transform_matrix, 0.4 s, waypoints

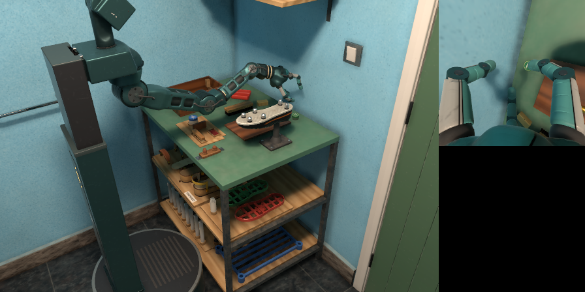R 829 -28 139, 60 -24 -76, -71 29 -65, 66, tips 0 -41 152, 36 21 152, -36 21 153. Base. Camera -256 -1260 913, 40 73 -55, 86 -51 -5
matrix: -0.373 -0.708 0.600 0.829 -0.928 0.287 -0.239 -0.028 -0.003 -0.645 -0.764 0.139; gripper: 0.066; thumb: 0.000 -0.041 0.152; index: 0.036 0.021 0.152; middle: -0.036 0.021 0.153
base: 0.000 0.000 0.000

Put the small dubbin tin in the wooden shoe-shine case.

matrix: -0.373 -0.708 0.600 0.829 -0.928 0.286 -0.238 -0.028 -0.003 -0.645 -0.764 0.065; gripper: 0.067; thumb: 0.000 -0.042 0.152; index: 0.037 0.021 0.152
